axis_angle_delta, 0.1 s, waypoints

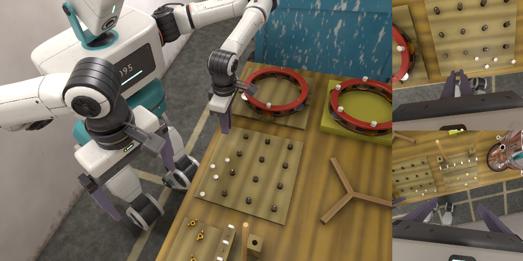R 470 -200 318, 0 0 -100, 0 -100 0, 128. L 359 167 75, 1 0 -100, 37 -93 1, 14. Base. Camera 782 -298 820, -50 41 -76, 72 69 -11

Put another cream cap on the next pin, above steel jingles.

right position: 0.0 0.0 0.0; rotation: -1.00 -0.07 -0.05 0.1
left position: 2.6 6.9 0.4; rotation: 0.25 0.80 0.54 0.6; gripper: 0.0
base: 0.0 0.0 0.0
